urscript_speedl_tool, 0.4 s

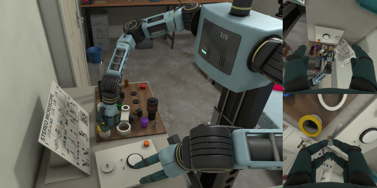R -149 695 689, -13 97 -20, 84 -1 -55, 7, tips 18 -11 129, 19 13 131, -19 4 128, -19 -6 128. L 63 464 337, -25 84 48, -89 0 -46, 112, tips 19 66 131, 19 -66 131, -19 -66 131, -19 66 131. Base. Camera 811, 1 59 81, 100 -1 0

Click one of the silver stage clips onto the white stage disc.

speedl(in_tool([-0.113, 0.200, 0.050, 0.05, -0.01, 0.21]), a=5) # right
rq_move(255) # right
set_thumb([0.000, 0.000, 0.000]) # right
set_index([0.000, 0.000, 0.000]) # right
set_middle([0.000, 0.000, 0.000]) # right
set_ring([0.000, 0.000, 0.000]) # right
speedl(in_tool([0.001, 0.000, 0.000, 0.00, 0.00, 0.00]), a=5) # left
rq_move(0) # left
set_thumb([0.000, 0.000, 0.000]) # left
set_index([0.000, 0.000, 0.000]) # left
set_middle([0.000, 0.000, 0.000]) # left
set_ring([0.000, 0.000, 0.000]) # left
set_base([0.000, 0.000, 0.000])
